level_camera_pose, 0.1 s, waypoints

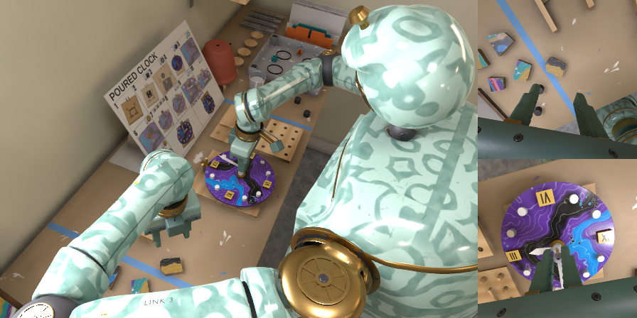R 79 772 660, 0 100 0, -38 0 -92, 13. L -81 710 399, -1 100 1, 92 1 39, 50. Base. Camera 867, 6 75 66, 100 -9 0
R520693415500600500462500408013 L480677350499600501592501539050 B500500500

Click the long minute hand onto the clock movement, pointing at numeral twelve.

R520693415500600500463500407004
